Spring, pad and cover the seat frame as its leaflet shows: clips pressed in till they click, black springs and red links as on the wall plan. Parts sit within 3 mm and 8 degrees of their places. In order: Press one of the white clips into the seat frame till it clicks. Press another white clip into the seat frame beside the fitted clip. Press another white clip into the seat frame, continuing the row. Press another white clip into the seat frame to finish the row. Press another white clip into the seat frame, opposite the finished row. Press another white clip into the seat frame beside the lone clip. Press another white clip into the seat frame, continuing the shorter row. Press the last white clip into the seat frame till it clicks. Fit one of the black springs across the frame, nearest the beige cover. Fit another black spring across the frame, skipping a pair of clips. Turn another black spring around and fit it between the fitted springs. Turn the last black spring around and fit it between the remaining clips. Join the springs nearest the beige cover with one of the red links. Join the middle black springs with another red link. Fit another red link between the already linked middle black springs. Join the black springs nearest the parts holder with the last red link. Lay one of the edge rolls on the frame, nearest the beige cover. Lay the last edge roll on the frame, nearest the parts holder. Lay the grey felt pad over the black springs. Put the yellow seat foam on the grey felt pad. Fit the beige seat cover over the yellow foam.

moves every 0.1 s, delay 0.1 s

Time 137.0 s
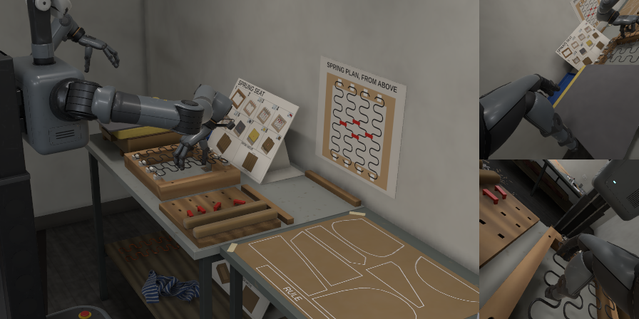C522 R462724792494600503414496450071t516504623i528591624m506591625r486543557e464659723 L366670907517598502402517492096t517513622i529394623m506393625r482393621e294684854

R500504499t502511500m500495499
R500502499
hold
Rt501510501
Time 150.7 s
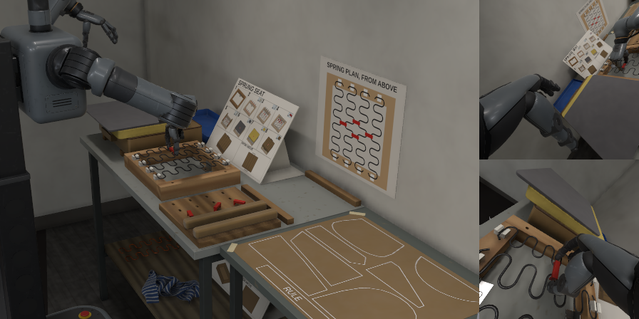C522 R442723829498600502464497593032t517513623i526578625m506544567r487542560e458652720 L366646907517598502402518492096t517513622i529394623m506393625r482393621e294659854

Rm500500505r500499505
Rm500500504r500499504
R500494499
R501485499
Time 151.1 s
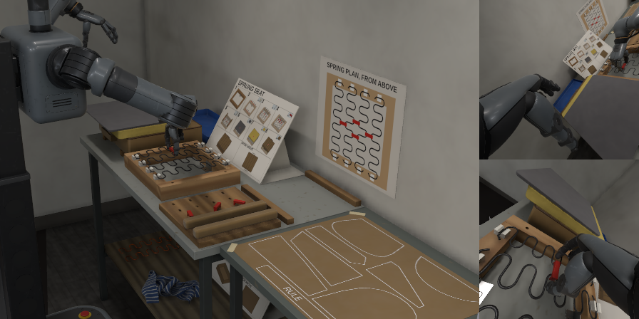C522 R442723829498600502464497593034t517512623i527580625m506544574r487541566e458652720 L366646907517598502402518492096t517513622i529394623m506393625r482393621e294659854

R505481490500503500500
R511483475500507500500e507488472
R518488461500510500500
R523495450499512500500
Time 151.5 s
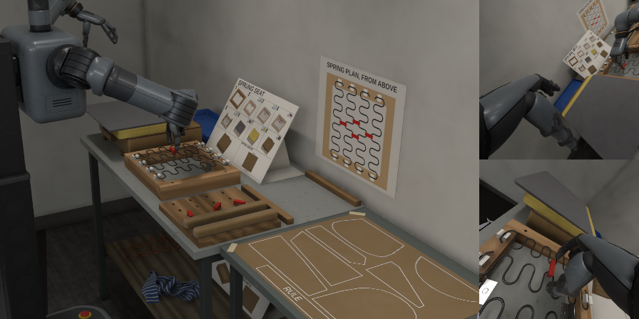C522 R444716824498600502469497595034t517512623i527580625m506544574r487540566e460648713 L366646908517598502402518492096t517513622i529394623m506393625r482393621e293659854

R524499445499513500500
R525501444500514500500
R525500445500514500500
R524500445499514500500
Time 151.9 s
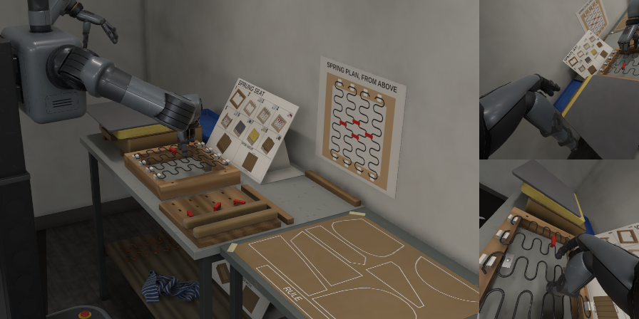C522 R455715801499600502488498599034t517512623i527580625m506544574r487540566e458644690 L366646907517598502402518492096t517513622i529394623m506393625r482393621e294659854

R525501445499514500500
R526501445499514500500
R525500445499514500500
R525500444500514500500
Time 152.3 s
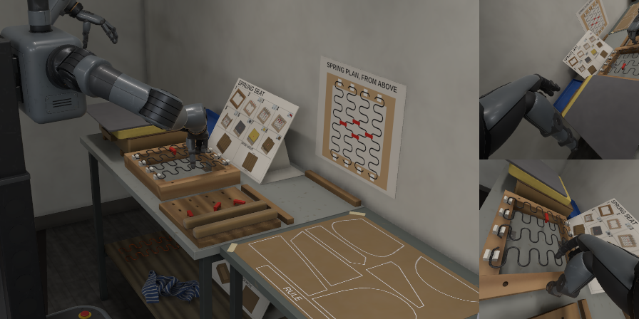C522 R466715778499600502509498600034t517512623i527580625m506544574r487540566e451634671 L366646907517598502402518492096t517513622i529394623m506393625r482393621e294659854

R525500445500513500500
R525500445499514500500
R524500448499514500500
R523501451499512500500
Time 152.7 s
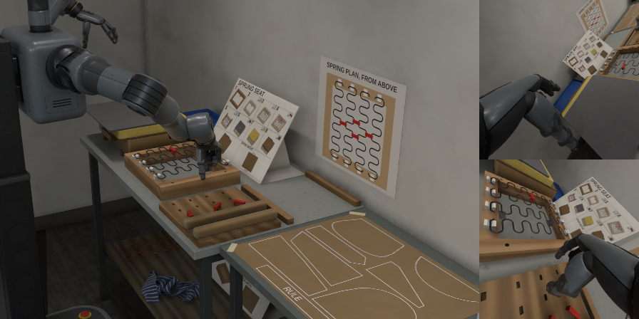C522 R477715754499600502529499596034t517512623i527580625m506544574r487540566e443621659 L366646907517598502402518492096t517513622i529394623m506393625r482393621e294659854

R518507460500510500500
R514516469500508500500
R509521480500505500500
R505521491
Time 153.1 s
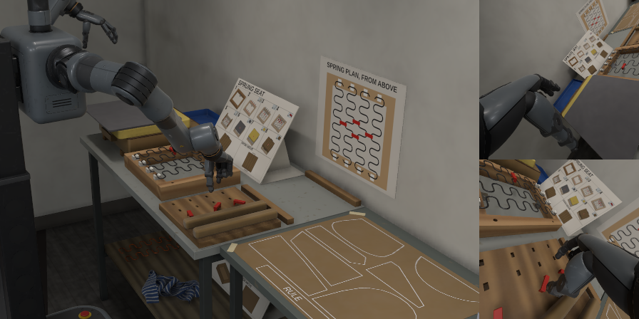C522 R485718736499600501544499590034t517512623i527580625m506544574r487540566e438615655 L366646907517598502402518492096t517513622i529394623m506393625r482393621e294659854

R501516497
R500507500
R500501500
hold
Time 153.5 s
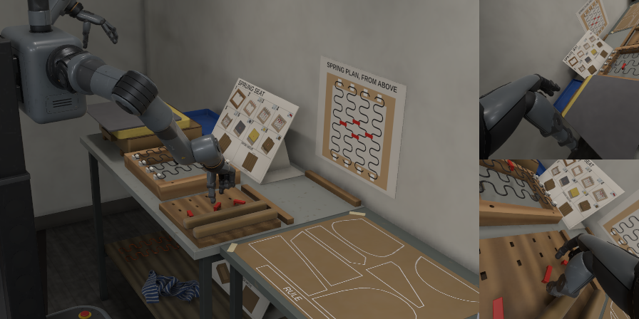C522 R486725734499600502545499589034t517512623i527580625m506544574r487540566e438620655 L366646907517598502402517492096t517513622i529394623m506393625r482393621e294659854

R500500500
R500504500t500505500i500495500
R500510501500501499500
R500514501500502499500i500495500
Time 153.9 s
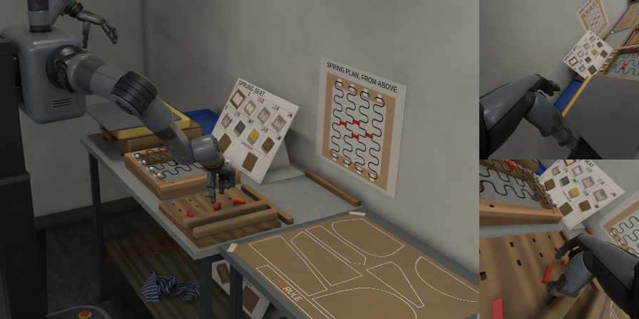C522 R486726734500600501545499589030t517515623i526578625m506544574r487540566e438622654 L366646907517598502402518492096t517513622i529394623m506393625r482393621e294659854

R500516501499502500500t500504500i500495500
R500514501i500494500
R500511500500501500500t500503500i500494500
R500507500t500504500i500494500
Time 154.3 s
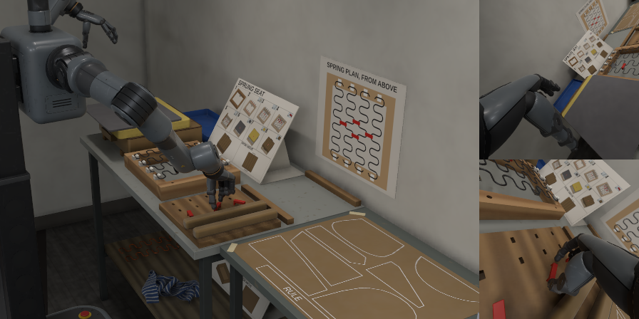C522 R486731734500600501547499588023t517519623i526572625m506544574r487540566e437628654 L366646907517598502402518492096t517513622i529394623m506393625r482393621e294659854

R500503500t500501500i500497499
R500501500t500506499i499493498m500499499r500500499
Rt501511498i499489497m500500497r500500497
Rt501513498i499488497
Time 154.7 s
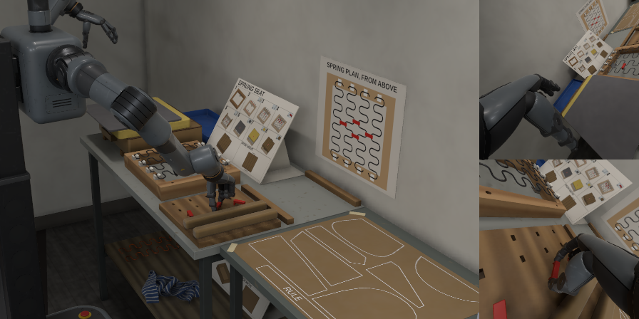C522 R486733734500600501548499588021t517519624i526569625m506544574r487540566e437630654 L366646907517598502402518492096t517513622i529394623m506393625r482393621e294659854

Rt502514498i499487497m500500497r500500497
Rm500500497r500500497
R500493500m500500497r500500497
R500481500m500500497r500500497
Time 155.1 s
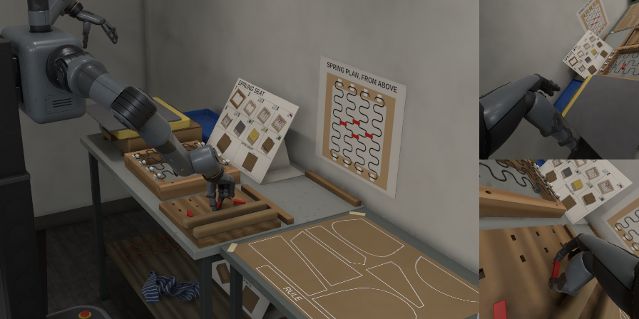C522 R486733734500600501548499588020t516520623i525569625m506544570r487540562e437630654 L366646907517598502402518492096t517513622i529394623m506393625r482393621e294659854

R498467506500498500500
R494458515500495500500m500500497r500501497
R489464530500491500500
R483481546500487500500
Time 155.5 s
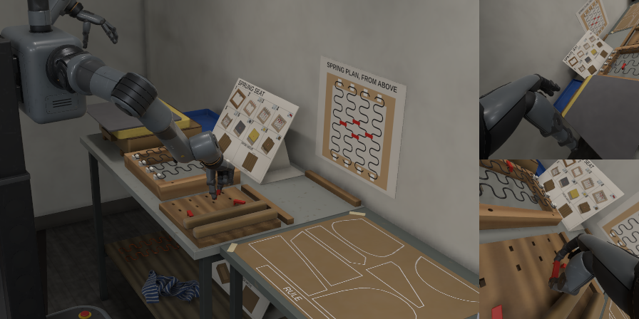C522 R485721737500600501545499589020t516521623i526569625m506544567r487541559e438619654 L366646907517598502402517492096t517513622i529394623m506393625r482393621e294659854

R479495557500483501500m500501498r500501499
R478500561500482501500e524528524
R478501560500482500500e525528530
R478501560500482500500e524529534
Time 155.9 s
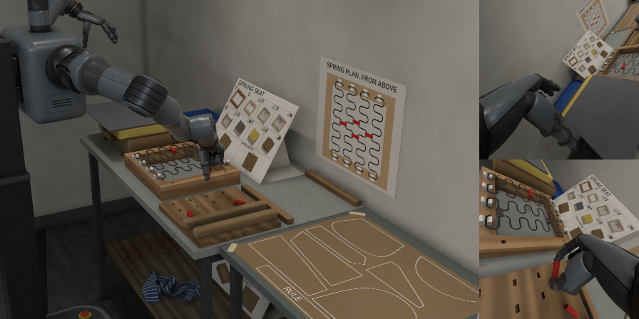C522 R476716763500600501520499598020t516521623i526569625m506545564r487542557e448628665 L366646907517598502402517492096t517513622i529394623m506393625r482393621e294659854

R477501561501482500500e523528539
R478501560501483500500e522525545
R479501558500483500500
R480501556500484500500
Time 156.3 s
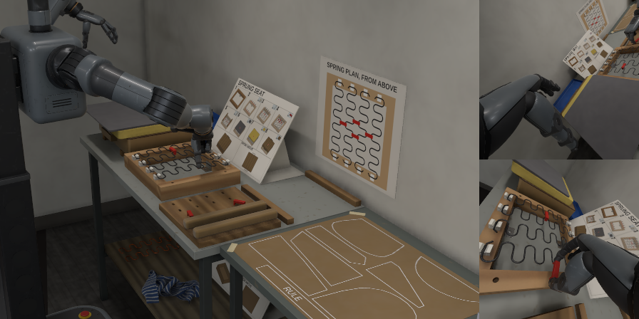C522 R467716786500600502497498600020t516521623i526569625m506545564r487542557e455637679 L366646907517598502402517492096t517513622i529394623m506393625r482393621e293659854

R482500552501485500500
R483500545501487500500
R486500537500489500500
R489500529500491500500
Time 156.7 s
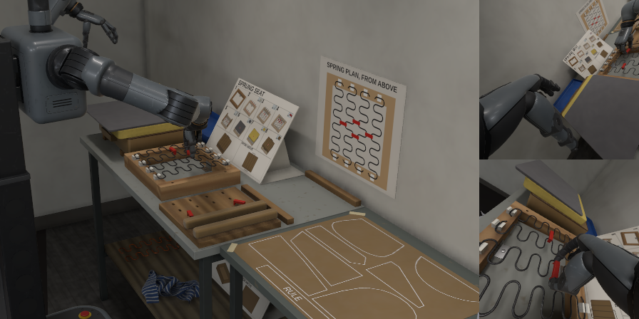C522 R459717808500600502474498597020t516521623i526569625m506545564r487542557e461643699 L366646907517598502402517492096t517513622i529394623m506393625r482393621e294659854

R493500520501494500500
R497500509
Rt504513497r500501499
hold
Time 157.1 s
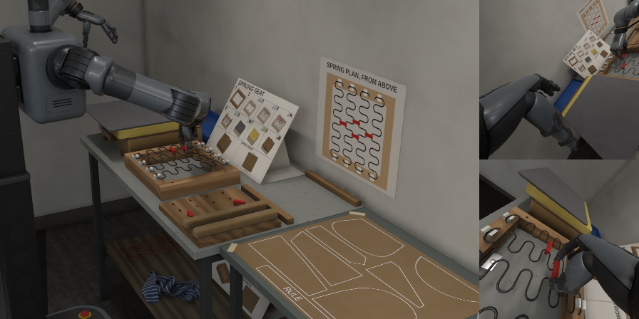C522 R455717817499600502465498594020t516521623i526569625m506545564r487542557e461645709 L366646908517598502402517492096t517513622i529394623m506393625r482393621e293659854

hold
hold
R501504499
R501507499
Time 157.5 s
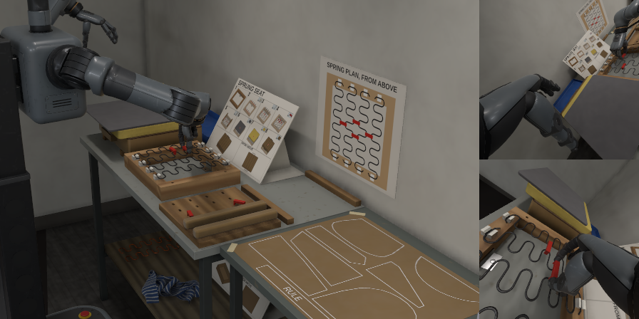C522 R455717817499600502465498594020t518521623i526569625m506545564r486543556e461645709 L366646907517598502402518492096t517513622i529394623m506393625r482393621e294659854

R501509499
R501509500
R500508500
R500507500
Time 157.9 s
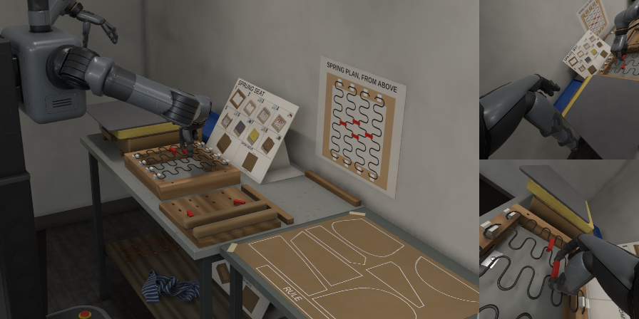C522 R456721817499600502465498594020t518521623i526569625m506545564r486543556e461647709 L366646907517598502402518492096t517513622i529394623m506393625r482393621e294659854

R500505500
R500503500
hold
hold
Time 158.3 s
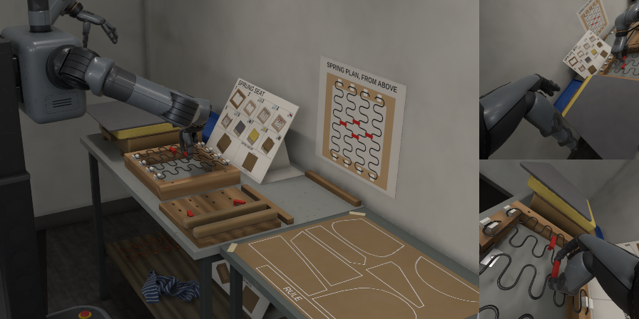C522 R456723817499600502465498594020t518521623i526569625m506545564r486543556e460648710 L366646907517598502402518492096t517513622i529394623m506393625r482393621e294659854

hold
Rt501506499i500493498
Rt500501500i500499500
Rt500499500i500501500
Rt500499500i500502500
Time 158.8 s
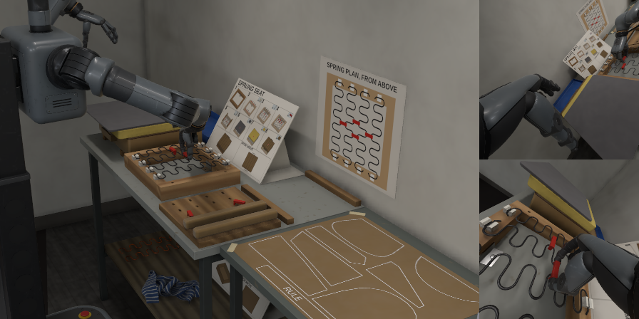C522 R456723817499600502465498594022t517519623i526570625m506545564r486543556e460648710 L366646907517598502402518492096t517513622i529394623m506393625r482393621e294659854

Rt500498500i500502500
Rt500497500i500502500
Rt500492500i501509500m500499504r500498504
Rt500494500i501508500m500500506r500497506
Rt500497500m500500506r500498507
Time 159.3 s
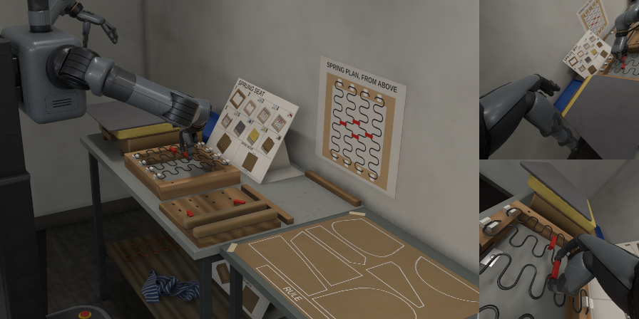C522 R456723817499600502465498594028t517515623i526575625m506545565r486543557e460648710 L366646907517598502402518492096t517513622i529394623m506393625r482393621e294659854

Rm500500506r500499506
R500495499m500499505r500500504
R501485499r500500503e504489498
R506480490500498501500
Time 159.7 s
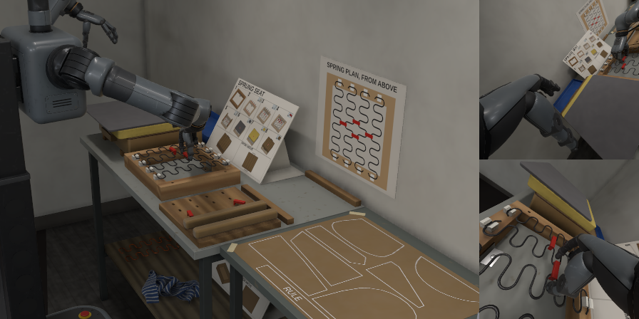C522 R456722817499600502465498594033t517512623i527580625m506544573r487540565e460648709 L366646907517598502402518492096t517513622i529394623m506393625r482393621e294659854

R515482475500494501500m500500501
R522489462500491500500
R527495455499489500500
R529499452499488501500
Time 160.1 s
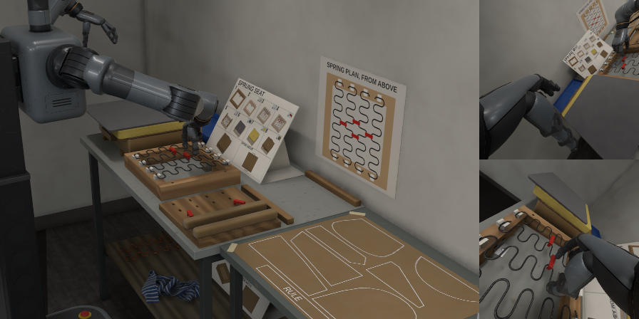C522 R463715805500600502457498590033t517512623i527580625m506544575r487540567e462640699 L366646907517598502402518492096t517513622i529394623m506393625r482393621e294659854

R529499453500488501500
R528500453500488501500
R529500452499488500500
R529500452499488500500e497492486
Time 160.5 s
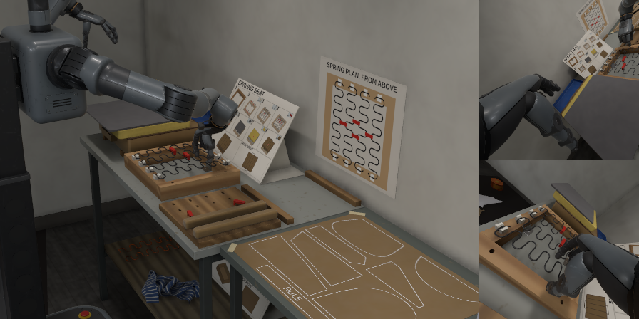C522 R474715788499600502443498582033t517512623i527580625m506544575r487540567e460638691 L366646907517598502402518492096t517513622i529394623m506393625r482393621e294659854

R529500452500488500500e498492489
R530499452500488500500
R529500451499488501500
R529500453499488501500
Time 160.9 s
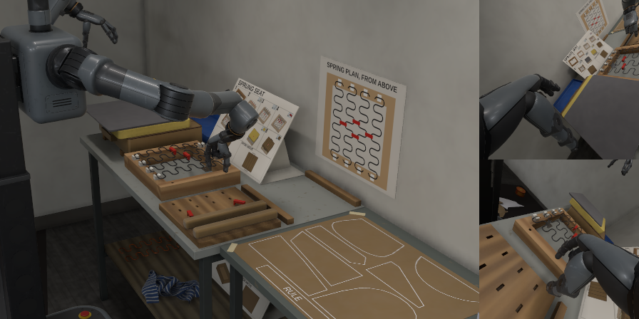C522 R487715767500600502430499571033t517512623i527580625m506544575r487540567e459635685 L366646907517598502402518492096t517513622i529394623m506393625r482393621e294659854

R528501455499489500500
R525505460499490500500
R519514468499492500500e501505507
R512520479500495500500e503507510
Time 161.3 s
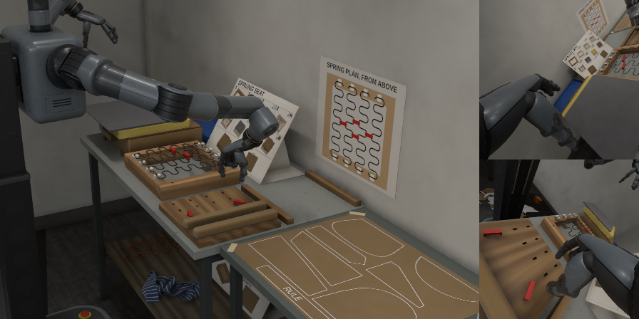C522 R499716748500600501419499559033t517512623i527580625m506544575r487540567e458635684 L366646907517598502402518492096t517513622i529394623m506393625r482393621e294659854

R507522489
R502516497499499499500
R500508499
hold
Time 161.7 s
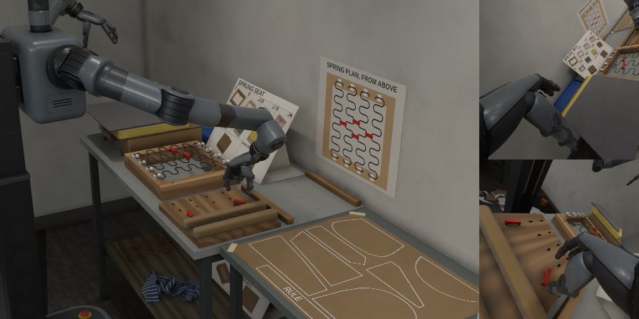C522 R502724742500600501416499555033t517512623i527580625m506544575r487540567e459639688 L366646907517598502402517492096t517513622i529394623m506393625r482393621e294659854

R500500500500500500500
hold
hold
R501506500t500505500i500495500
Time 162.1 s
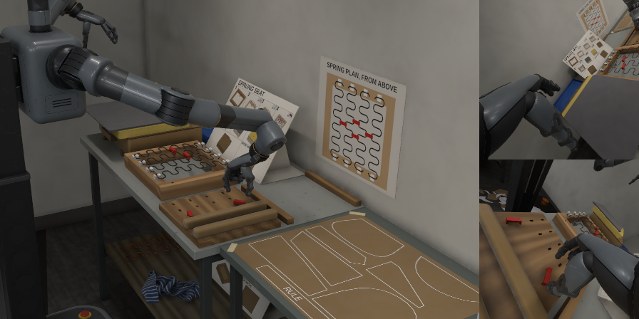C522 R502725742500600501416499554033t517512623i527580625m506544575r487540567e459639688 L366646907517598502402518492096t517513622i529394623m506393625r482393621e294659854

R502513500500501500500
R501518500i500495500
R501518500t500504500i500494500
R501514500i499494500
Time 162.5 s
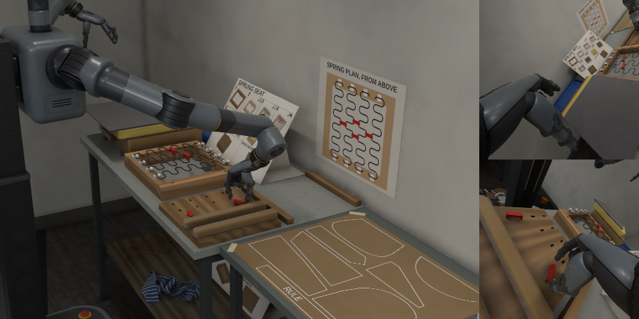C522 R503730742500600501417499555026t517517623i526575625m506544575r487540567e459642691 L366646907517598502402518492096t517513622i529394623m506393625r482393621e294659854

R500509500500501499500t499503500i499494500
R499505500t499504500i499494500
Rt500502500i500496499
Rt501507499i499492498m500500498r500500498
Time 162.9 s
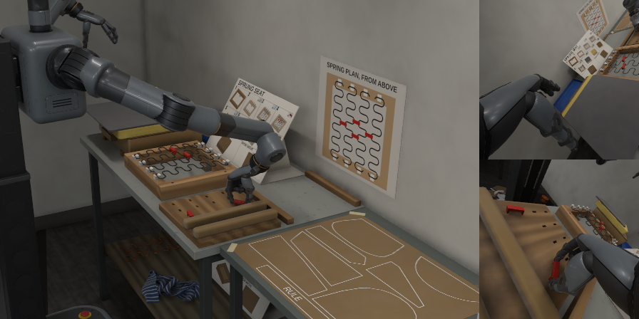C522 R503734742500600501417500556021t516519624i525569626m506544575r487540567e459644693 L366646907517598502402518492096t517513622i529394623m506393625r482393621e294659854

Rt502513498i499488496m500500497r500500497
Rm500500497
Rt502515497i499487496m500500497r500500497
R500498500m500500497r500500497
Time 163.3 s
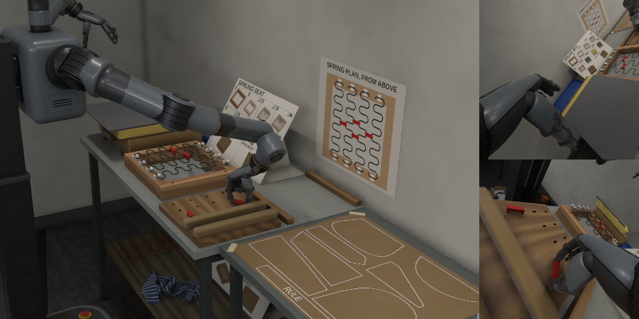C522 R503734742501600501417500556020t516519623i525568625m506544572r487540564e459644693 L366646907517598502402518492096t517513622i529394623m506393625r482393621e294659854

R500487500i499487497m500500497r500500497
R500474501t503514498m500500497r500500497
R495462506500501500500
R488458513500503500500i499486496m500500497r500501497e499477480
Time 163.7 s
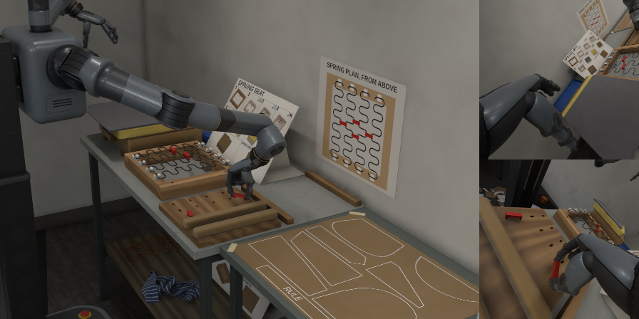C522 R503726743501600501417500556019t516520623i525569625m506544568r487540560e459642690 L366646907517598502402517492096t517513622i529394623m506393625r482393621e294659854

R479470525500507501500e498480484
R470486536501510501500m500500497e498489489
R465497542501511501500t504514497m500501498r500501499e498496493
R466500542500511500500
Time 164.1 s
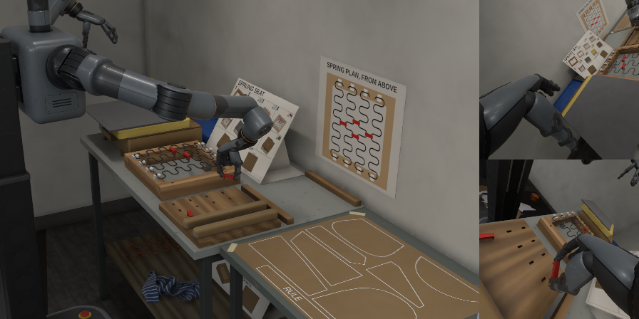C522 R493715755501600501424500565020t516520624i525568625m506544565r487541557e458634683 L366646907517598502402518492096t517513622i529394623m506393625r482393621e294659854

R465502543500511500500
R464501543501511500500
R464501543501511500500
R465502543501511500500e504504511
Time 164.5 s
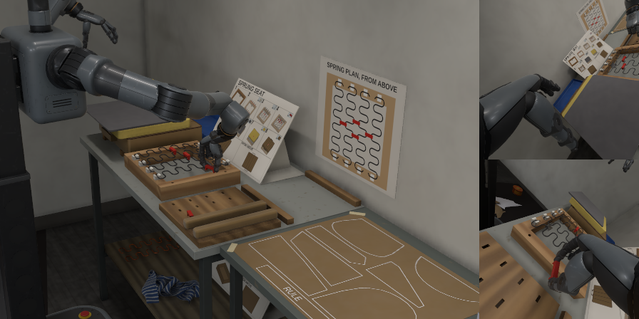C522 R477716773500600501436499577020t517520623i525568625m506545564r487542557e458635683 L366646907517598502402517492096t517513622i529394623m506393625r482393621e294659854

R466502543501511500500e505504514
R465502543501511500500e505506517
R466502542501511500500
R466502541501511500500
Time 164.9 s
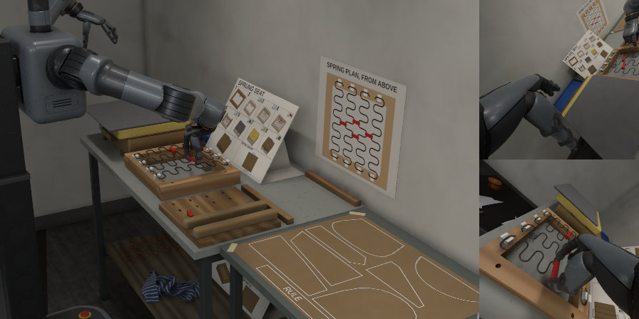C522 R462717791499600501449498586020t517520623i525568625m506545564r487542557e460637689 L366646907517598502402517492096t517513622i529394623m506393625r482393621e294659854

R469501538501511499500
R473501533500509499500
R478501528500507500500
R484501521501506500500
